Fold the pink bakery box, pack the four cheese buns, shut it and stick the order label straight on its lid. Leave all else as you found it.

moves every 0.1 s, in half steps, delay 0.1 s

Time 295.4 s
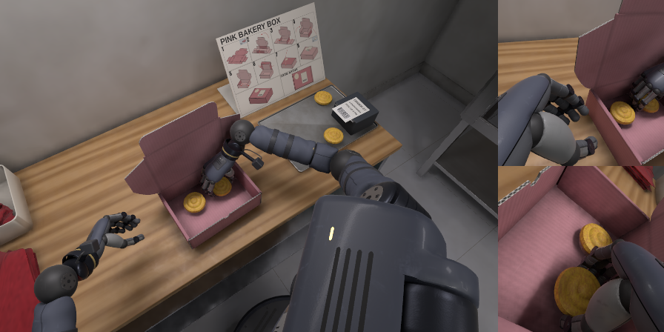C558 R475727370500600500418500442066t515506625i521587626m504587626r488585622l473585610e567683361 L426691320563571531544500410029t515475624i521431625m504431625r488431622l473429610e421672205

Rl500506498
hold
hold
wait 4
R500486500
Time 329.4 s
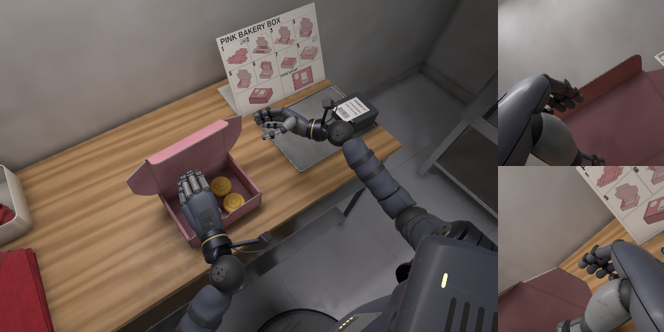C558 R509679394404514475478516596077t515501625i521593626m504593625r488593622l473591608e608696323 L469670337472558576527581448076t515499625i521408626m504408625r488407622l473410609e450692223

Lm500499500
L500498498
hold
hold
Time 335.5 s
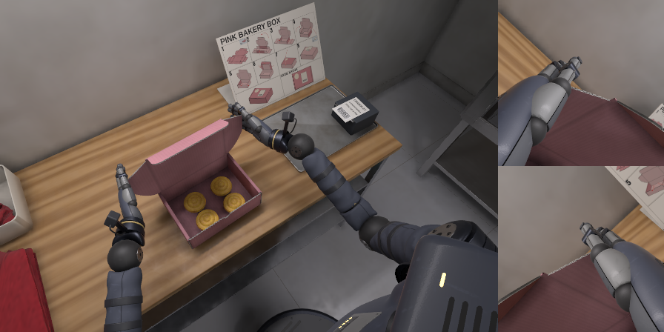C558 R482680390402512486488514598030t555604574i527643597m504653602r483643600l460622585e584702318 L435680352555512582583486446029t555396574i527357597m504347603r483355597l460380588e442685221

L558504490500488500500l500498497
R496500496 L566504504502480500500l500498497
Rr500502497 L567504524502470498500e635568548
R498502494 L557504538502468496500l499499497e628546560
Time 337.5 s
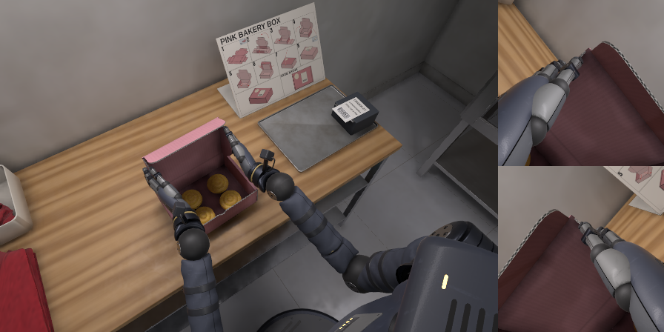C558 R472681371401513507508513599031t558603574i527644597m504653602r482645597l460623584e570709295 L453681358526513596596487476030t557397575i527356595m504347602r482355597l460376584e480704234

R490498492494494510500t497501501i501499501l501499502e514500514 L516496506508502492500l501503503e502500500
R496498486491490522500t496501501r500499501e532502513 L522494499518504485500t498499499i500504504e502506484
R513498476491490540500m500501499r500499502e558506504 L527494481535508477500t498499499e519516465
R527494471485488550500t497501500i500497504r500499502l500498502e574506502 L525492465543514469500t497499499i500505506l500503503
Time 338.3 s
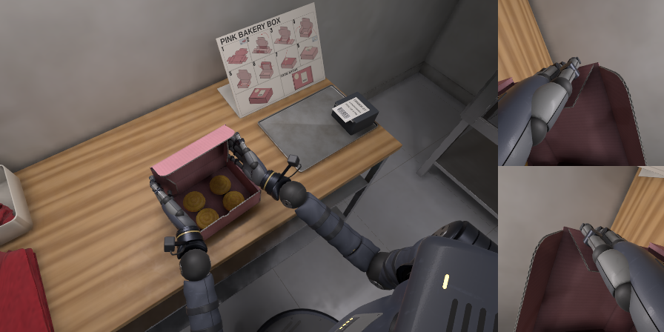C558 R481676365403476495487531594030t555604575i528642598m507656598r485650591l460624584e594708302 L457676347534475591586468459028t555396574i527360600m506345600r484351592l460378586e474706218

R517494478477466459500i498498502m496495505r496493508l500497503e565448610 L515492476456534491500i499499500m497503503r496507508
R511502476487470450500m495495505r495493509e543444603 L523502483450530505500i499498498r496508509
R507516472502474448500i499499501m495496504r496493508l500500501e529444591 L528516487451528519500t501500500i500497497m496503503r496507508l500500499
R507528468513472452500i500502498m495497503r496492509l500502499 L530528485457530529500m496503503r496509509l500499498
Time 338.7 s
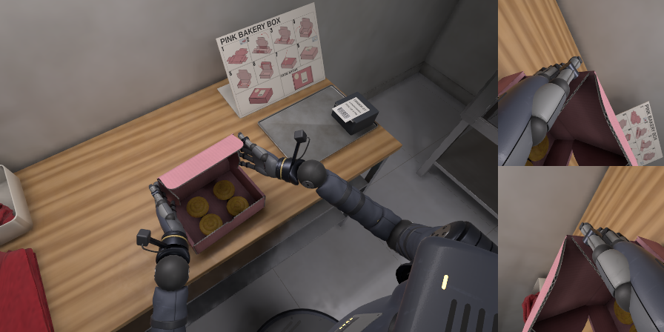C558 R486676361403505477482546587028t556604574i526640600m506654601r483647595l460621587e603697323 L459676341550504586578454457028t556396574i526359600m505347601r484353595l460379587e449693216

R507536468521472457500m495498503r497492509 L531534483465530535500m497502503r496509509
R511538468527472463500i501503498l500501499 L529538481473530537500r497508509
R513542468529470467500i501502499m497498503r498494506l500502498 L527542477479530537500t500500501r497507507l500499500
R511546466529470471500t500499502m498497503r499494506 L529546477483530538500t499501502r499505505
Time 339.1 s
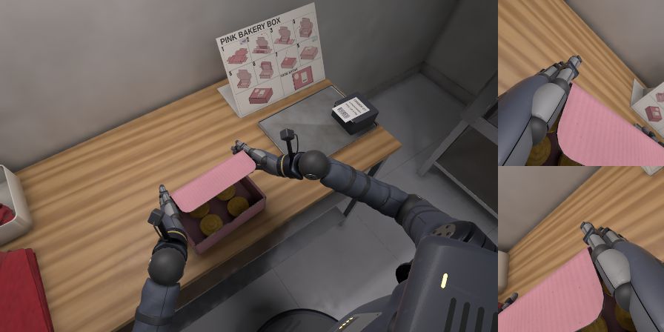C558 R489684356414539466480535592028t555606572i526643597m502653603r480642601l460623586e609689332 L463684336558539572581465453027t556395572i526356597m503348604r481358600l460378585e440685216

R509546470531470475500i500500499m500498502r501501499 L527548479485530536500t499501503m500501501
R513548474531472475500t501498503m501500500r502505494 L521548479487530534500t500500501i500501501r501505505
R515548476531472477500i500500499m502500500r502505494 L519548479489528534500t501500500m501503503r502504504l500500499
R519544483531472479500t502498501i500499500m503499502r502504495 L513548476489528534500t500500499i501500499m501502502r502503503l500499499
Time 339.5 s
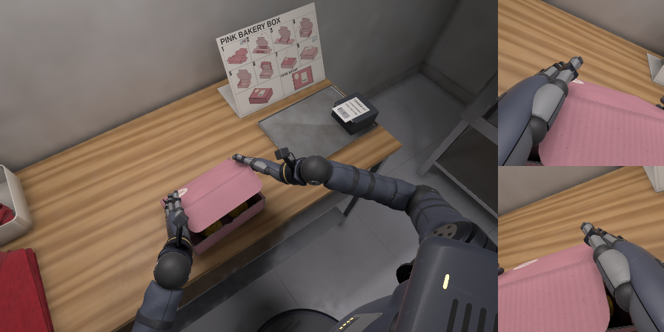C558 R493694350430561463468519593029t555604575i527642599m499654601r481642601l460624585e613685334 L467694331555562556579483441030t556396575i526357598m503347602r479358600l460377585e437682214

R522546489531472481500t502499500i500499500m503497504 L507550476489528532500t499500500m501502502r503502503l500500499e480476487
R522548493529472481500t500500499i500499500m504496505 L503550476489528530500t499500500r503502502
R520550495529470481500t499501499i500504495m505496505 L499550476489528530500r504501501l500501501
R510528498i501505493m505495506 L496530486t499499500r504501501
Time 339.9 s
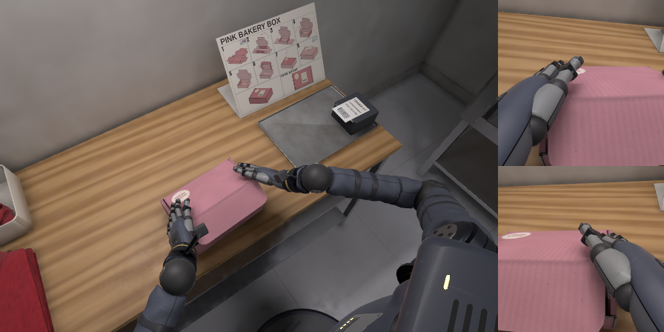C558 R499704348446578469453503588029t556603575i526638603m500655599r483645597l460624585e617681336 L467704325546578542570498428030t557397574i527357597m505346601r480359601l460377585e434678212

R494492502492500502500i501506493m506495506 L498494504500500492500t500499500m499503504r504500500
R482466505476514511500i500504495m507494507 L500468516505486474500r504499500
R478456505470518515500i500499500 L499458522505480466500r504498498
R478454505469520517500i500499500m506495505e484508504 L499456522505480466500r504498498
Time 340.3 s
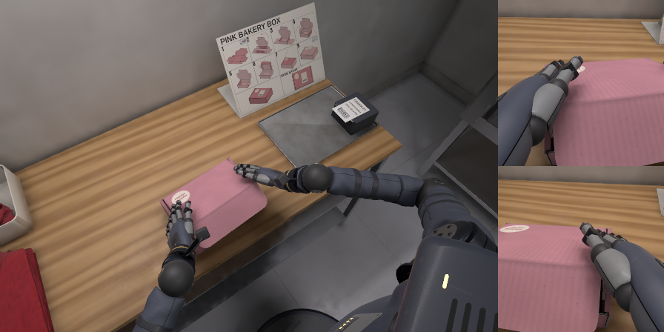C558 R498701350442575466456506590029t555604574i526642600m503654602r483645597l460624585e615682336 L467701326549574545572494431030t557397574i527357596m505347602r482358601l460377585e434679212

R478452505471520517500i500499500 L501454520507480466500m498502502r504500499
R490454516473516517500i501505494 L490456514509482468500r504499498
R509456532477512517500m500500501 L468456501511486474500r503499499
R527460547481510517500m497503497 L448460488511490478500m499499499r500498499
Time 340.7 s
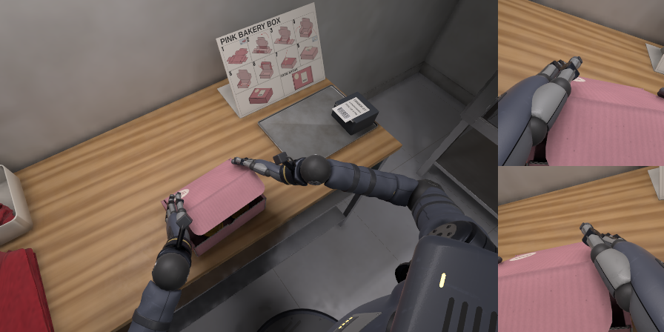C558 R494692351430561462466519592025t555604574i526638603m508649606r483645597l460624585e613683336 L466692330557561555578481440028t556396574i527357596m504349605r485357599l460377585e436680214

R535464551484508516500m496503496 L440464482509492480500m500498498r497499499e479474457
R551472549488506514500m497502497 L437472466508496484500t499500500m501498497
R573484546492500510500i500499500 L434482444508500488500r498499498
R569492532496498506500 L450492445r499498497
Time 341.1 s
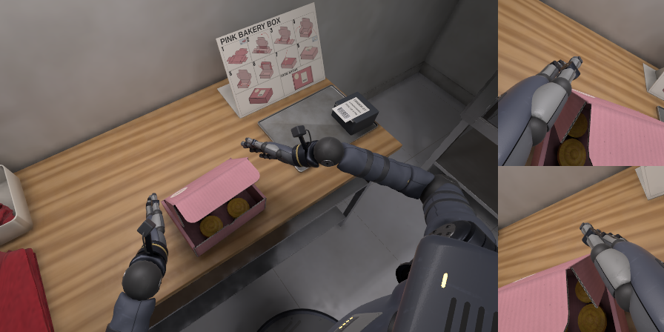C558 R501684362422547460469526591028t555604574i527641600m505652603r483645597l460624585e622677336 L454684327561548563578474444029t556396574i527357596m504348603r483356599l460377585e432676205

R536494513i500503496 L477496469502502498500r499498497
hold
hold
R498502502
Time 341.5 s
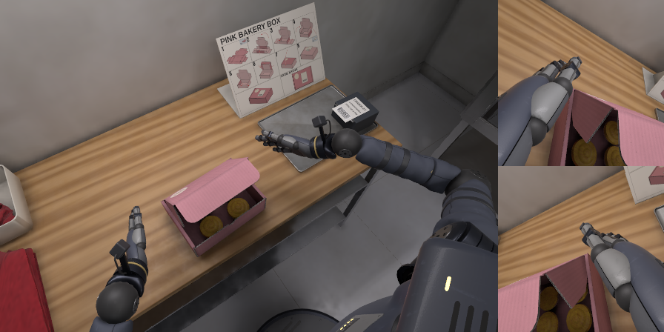C558 R510683366421544459468527591028t555604574i527640601m505653602r483645597l460624585e631669335 L447683319564544563577473442029t555396574i527357596m504347602r482358601l460377585e430672195

hold
Ri500499500
R502498498i500503496
L500500500
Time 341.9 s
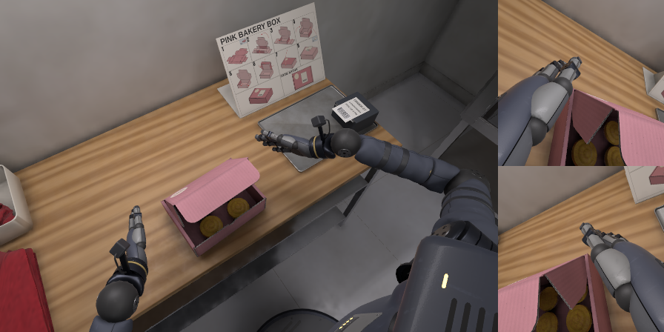C558 R510683366421545458468527591027t555604574i526639602m505653602r483645597l460624585e631669335 L447683319564545563577473442029t555396574i527357596m504347602r482358601l460377585e430672195

hold
hold
R500498498i500503497
Rt510492504i498498502m499493507r500499502
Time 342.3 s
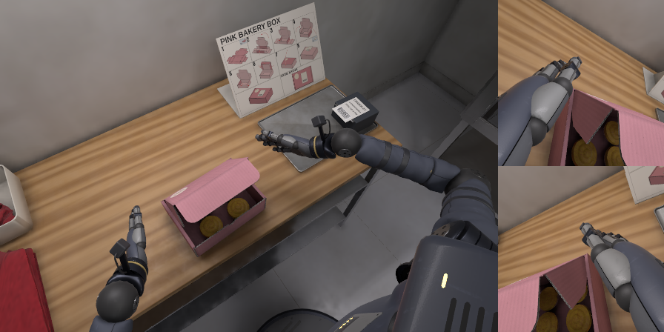C558 R510683366421545458468527591028t555604574i526641600m505653602r483645597l460624585e631669335 L447683319564545563577473442029t555396574i527357596m504347602r482358601l460377585e430672195

R500500500t523467520i494486512m499454524r500478517l500491508
Rt515437538i491473520m500408508r504426519l506457520
Rt481414545i491471519m502403470r507401484l515423501
Rt442413531m502437450r507421455l517428471
